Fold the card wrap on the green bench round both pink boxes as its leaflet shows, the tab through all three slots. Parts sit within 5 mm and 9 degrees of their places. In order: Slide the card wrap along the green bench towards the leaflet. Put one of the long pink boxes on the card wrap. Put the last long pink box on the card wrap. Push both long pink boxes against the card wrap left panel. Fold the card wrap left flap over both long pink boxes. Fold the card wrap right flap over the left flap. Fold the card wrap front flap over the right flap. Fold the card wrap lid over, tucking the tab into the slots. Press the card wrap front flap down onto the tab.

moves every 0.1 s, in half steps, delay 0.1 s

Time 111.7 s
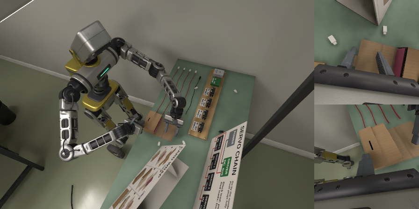C556 R460743386541567562584499445000e370721333 L501751368476586456409495541052e483706457

L497514497500502500500
L493526495
L487524500502502499500
L485508505
L488496505
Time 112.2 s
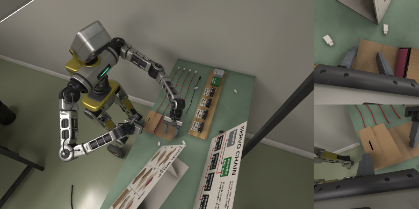C556 R460743386541567562584499445000e370721333 L499755367476587456409496542052e483707457

L496492501
L502492496
L513494494
L531494500501500504500
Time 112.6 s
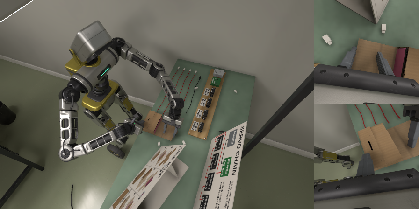C556 R460743386541567562584499445000e370721333 L499754368476587456409496542052e484707458

L543498513502500506500
L534506521502500506500
R499518498 L518512524502500506500
L503512519
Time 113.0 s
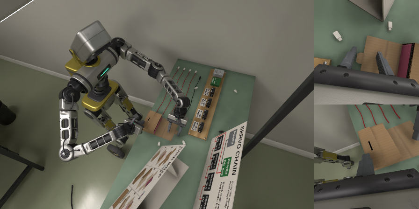C556 R460743386541567562584499445000e370721333 L506753370473586457409492542052e482704455

L493504511
L491500505498500494500
L494498502495500488500
L491498502494500487500
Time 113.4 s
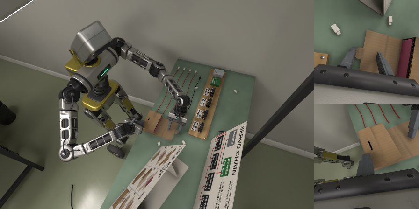C556 R460743386541567562584499445000e370721333 L505754373474586457409493542052e485706459

L491498502494500487500
L488498502494502487500
L491498502493502485500
L493500504494500487500
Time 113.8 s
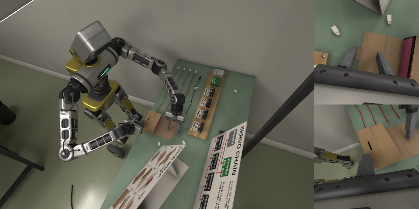C556 R460743386541567562584499445000e370721333 L504753374483587453409505542052e487709466

L490502503497500490500
L485500505500500500500
L485502507505500512500
L485504507507500518500
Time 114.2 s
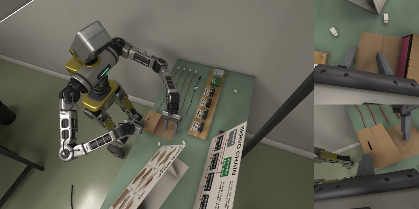C556 R460743386541567562584499445000e370721333 L501753375489586451410512542052e489710471

L485506505507500518500
L490506503
hold
L509496495
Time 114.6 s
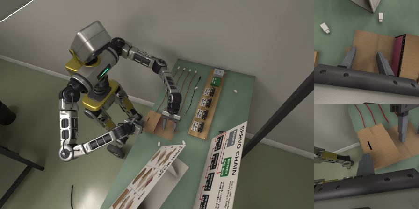C556 R460743386541567562584499445000e370721333 L498754376480587454409501542052e488710470

L519490492501500502500
L521494490503500503500
L518504490504500507500
L510510494505500509500
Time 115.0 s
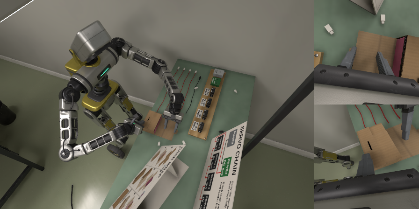C556 R460743386541567562584499445000e370721333 L501753375479587455409499542052e488709467

L503514497504500507500
L502510499501500504500
hold
hold
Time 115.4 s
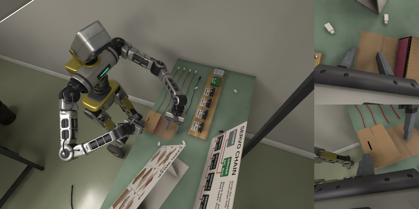C556 R460743386541567562584499445000e370721333 L502754374474586457409493542052e486708463

L499496490502498499500
L497490481500496497500
L492490472
L491498471497496497500
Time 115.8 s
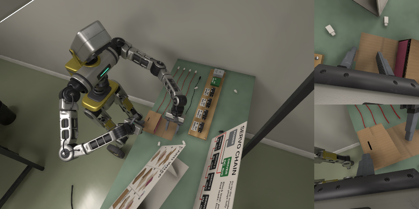C556 R460743386541567562584499445000e370721333 L502753372475587457409494541052e486707462

L494502481
hold
L502502499
hold
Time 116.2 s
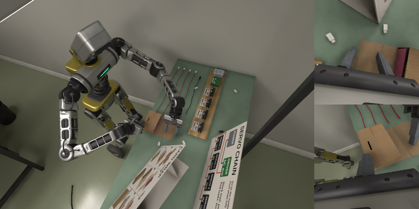C556 R460743386541567562584499445000e370721333 L500753369477586455408496539052e484707459

hold
L500510497
L499518498501500502500
L491514502
L485504505
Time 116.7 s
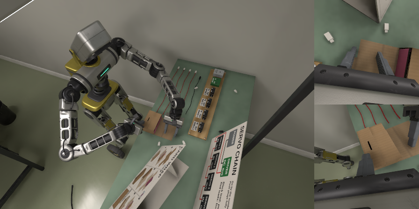C556 R460743386541567562584499445000e370721333 L500755368477586456408495539052e484707459

L487504506
L494502502
L494496500
L496490498
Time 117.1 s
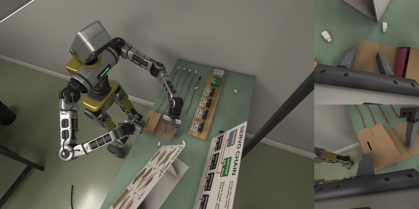C556 R460743386541567562584499445000e370721332 L499755369478587455408496539053e485708461

L503492495
L513496494
L531496502500500503500
L542496512501500504500
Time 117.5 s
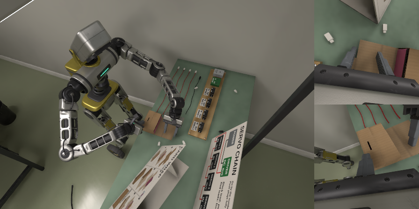C556 R460743386541567562584499445000e370721333 L501753369476587456408495539052e484707459

L532500510
L513500502501500502500
hold
hold
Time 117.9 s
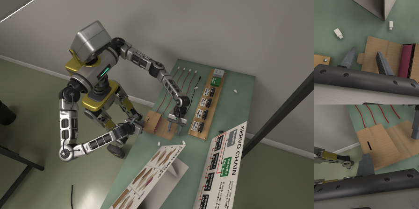C556 R460743386541567562584499445000e370721333 L506753370475586456408493539052e484705457

L503510513503500503500
L507516523504500505500
L501512520
L492502509
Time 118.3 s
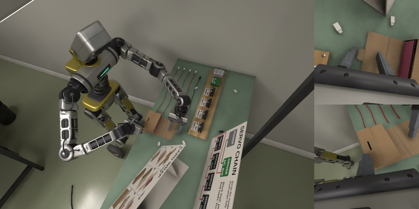C556 R460743386541567562584499445000e370721333 L506754373473586457408491539052e484705458

L490500506498500494500
L493498504495500488500
L491498502494500487500
L490498501494500487500
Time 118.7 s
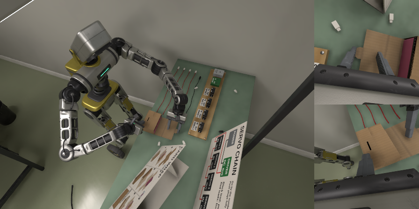C556 R461743386541567562584499445000e370721332 L505754375479587455408497539053e487708464

L488498502494502487500
L488498502494502487500
L493498504494500487500
L490502503495500488500
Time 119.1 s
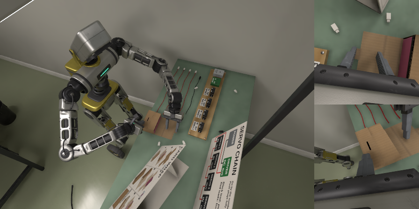C556 R460743386541567562584499445000e370721333 L503753375488586451408509539052e489709470

L487502503500500500500
L484502506505500512500
L484504506507500518500
L485506505507500518500
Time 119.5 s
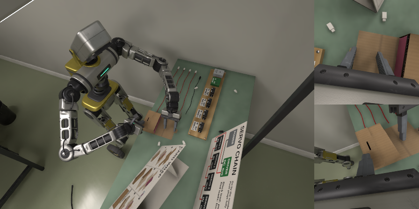C556 R460743386541567562584499445000e370721333 L500753377486587452408507539052e489710473

L491506502
hold
L509496498
L518490493501500502500
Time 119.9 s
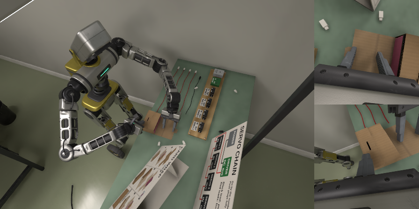C556 R460743386541567562584499445000e370721333 L498754377481587454408500539052e489710472

L521494490501500504500
L518504490502500506500
L512512495504500507500
L503512497505500509500
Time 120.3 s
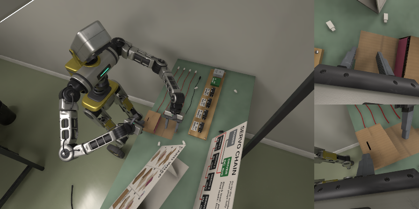C556 R460743386541567562584499445000e370721333 L502753376478587455408497539052e488709468

L502510499502500506500
hold
hold
L499496490500498497500
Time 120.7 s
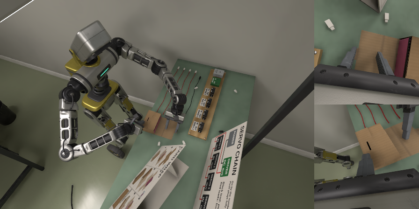C556 R460743386541567562584499445000e370721333 L502754376475586456408493539052e487708465

L497490481500494497500
L494490471499496498500
L492498470499498498500
L493510480
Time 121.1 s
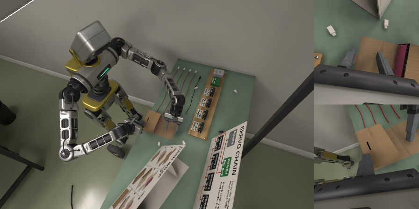C556 R460743386541567562584499445000e370721333 L501753371477586455407495537052e486707463

L493520495
L491516505
L487504506
L488498505
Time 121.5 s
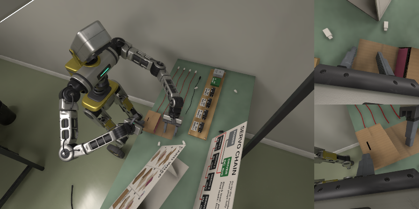C556 R460743386541567562584499445000e370721333 L499755370478587455407496536052e485708462

L493492501
L494488500
L496490498
L505494496
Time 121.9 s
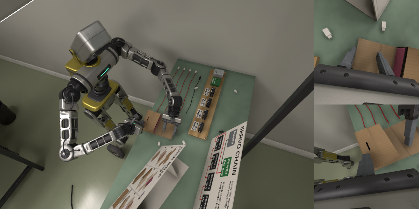C556 R460743386541567562584499445000e370721332 L499753371479587455407496536053e486708463

L515494493
L529494494
L537498500501500502500
L532504512
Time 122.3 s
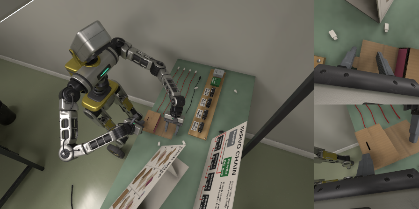C556 R460743386541567562584499445000e370721333 L503752370478587455407495536052e485706461

L520506520501500504500
L509506516
hold
hold
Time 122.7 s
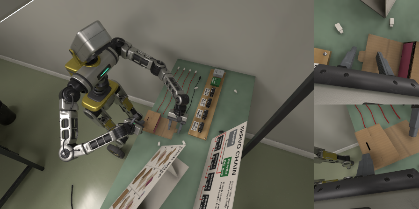C556 R460743386541567562584499445000e370721333 L506753373476586456407493536052e486706461

hold
L502508509501500502500
L500514516501500504500
L495512515501500504500
L488504508501500502500
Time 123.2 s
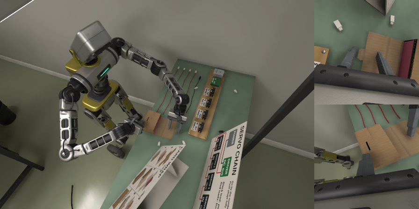C556 R460743386541567562584499445000e370721333 L506754375475586456407492536052e486707463

L491500502499500493500
L493498501495500488500
L493498501494502487500
L491498502495502485500
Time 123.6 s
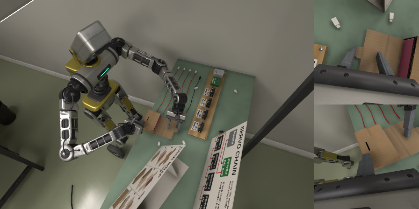C556 R460743386541567562584499445000e370721332 L505754376479587455407496536053e488708467

L490498501495500485500
L487498500495502488500
hold
L497502500499500498500
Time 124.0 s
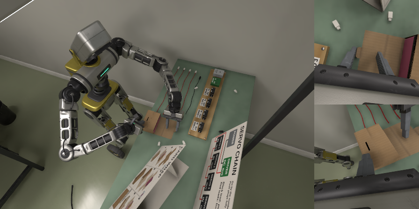C556 R460743386541567562584499445000e370721333 L503753377488587451407508536052e489709472

hold
hold
L496500501
L490500503
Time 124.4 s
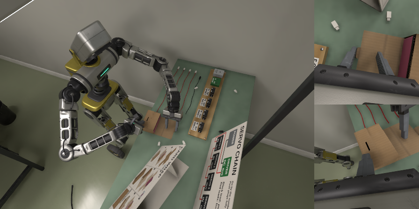C556 R460743386541567562584499445000e370721333 L503753377489586451407509536052e490710473

L485502505
L484502506501500504500
L485504505505500512500
L487506506507502515500
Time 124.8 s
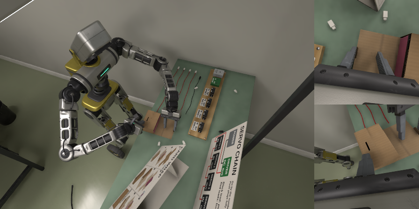C556 R460743386541567562584499445000e370721333 L500753378489586451407508536052e490710475

L491506502503502510500
L497504500501500504500
L507496496
L518490493
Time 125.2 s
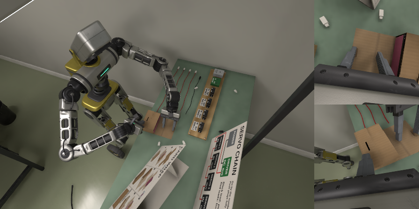C556 R460743386541567562584499445000e370721333 L498754379482587453407501537052e489710474

L521494490501500504500
L518504493504500507500
L512510495504500507500
L505512496504500507500
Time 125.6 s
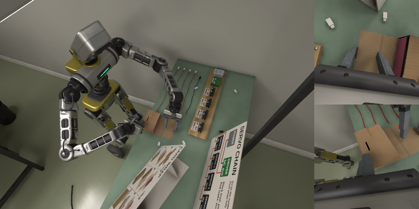C556 R460743386541567562584499445000e370721333 L501753377480587455407497537052e489709470

L502510499502500506500
hold
hold
hold
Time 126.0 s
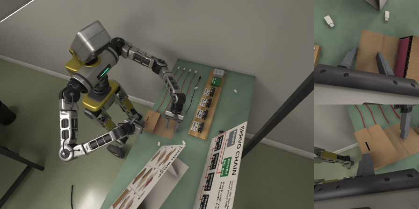C556 R460743386541567562584499445000e370721333 L502755377476586456407493537052e488709468

L495502504500498500500
L491500508500496500500
L494496505
L496492501
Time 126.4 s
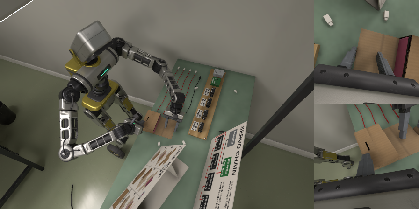C556 R460743386541567562584499445000e370721333 L501755378477586455407494535052e489709470

L503492497
L509498495
L509508495500500500500
L503514497
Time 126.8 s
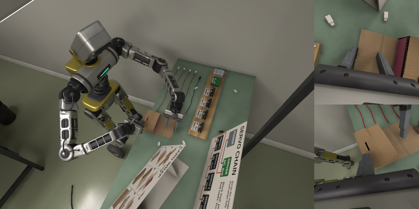C556 R460743386541567562584499445000e370721333 L502753378477587455407493535052e489709469

L493510501
L487502503
L490496503
L496488501
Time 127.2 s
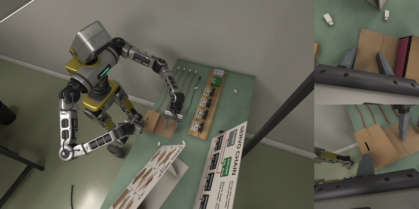C556 R460743386541567562584499445000e370721333 L501755378478587455406494535053e489709470

L494476500504502507500
L493468501506502513500
L490460501506500519500
L487454503508500522500
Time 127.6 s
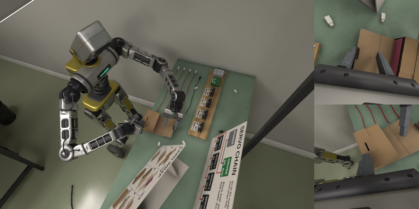C556 R460743386541567562584499445000e370721333 L500750378474586457407489535052e489707469

L483450504510502523500
L478448505508502522500
L472448508508500522500
L469450510508500522500
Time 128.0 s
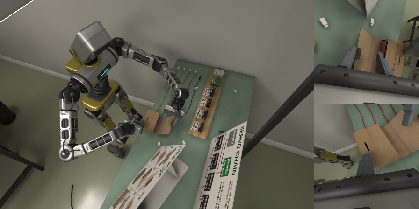C556 R460743386541567562584499445000e370721333 L497740379461584462410473534052e489702465

L465458514507500518500
L462466514505500512500
L465484514
L468504512e503522521
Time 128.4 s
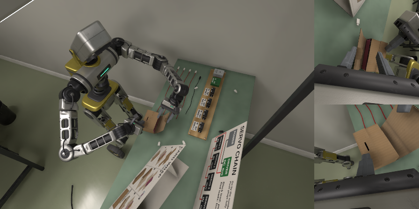C556 R460743386541567562584499445000e370721333 L489730382451580466414461532052e490700467

L469526510497500490500
L469536510492500478500
L462528514489500472500
L455514518488500468500
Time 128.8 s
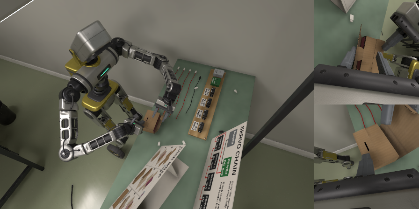C556 R460743386541567562584499445000e370721333 L483734385457582463411468533052e491705473

L450510519487502466500
L453514516487502466495
L465520511488500471500
L477522507489500475500
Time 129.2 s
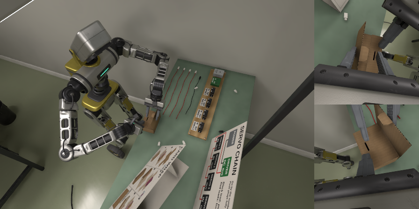C556 R460743386541567562584499445000e370721333 L473737389478587455406494535047e493708482

L487516503495502485500
L496506501499502496500
L500502500
hold
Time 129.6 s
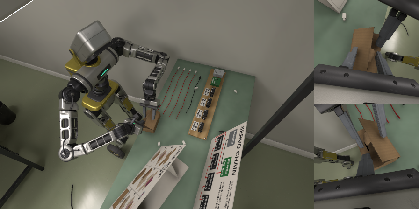C556 R460743386541567562584499445000e370721333 L470740390489587451407508535047e493709485

hold
hold
R499512498498500504500
R499508498
R496508501
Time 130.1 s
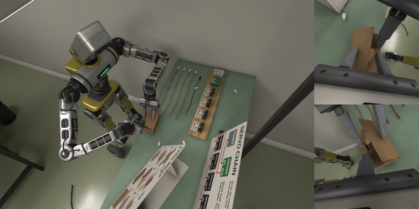C556 R460743386541567562584499445000e370721333 L470740390488586451407507535047e493709485

R493508504
R494512502
R497518500
hold
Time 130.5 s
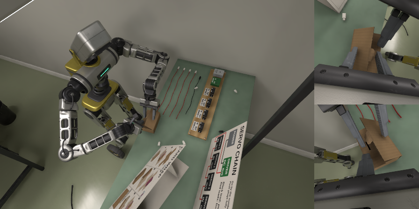C556 R459743386541567561584500445000e369721332 L470740390488586451407507535047e493709485

hold
L496510498498496494500
L494516500495492488500
L494518500497494490500
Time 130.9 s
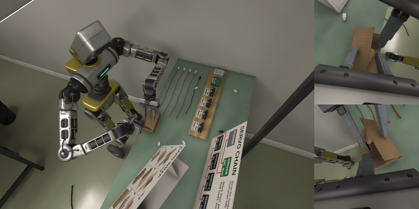C556 R459743386541567562584499445000e369721332 L470740390489586451407508535047e492709485

L499516498
L504510499
L510506497
hold
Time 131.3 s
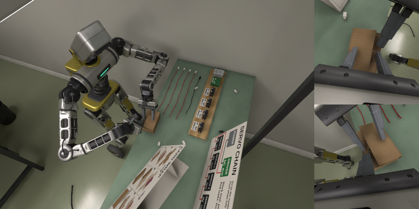C556 R459743386541567562584499445000e369721332 L469743390496586448406514531047e492711485

hold
hold
L506504498502498499491
hold
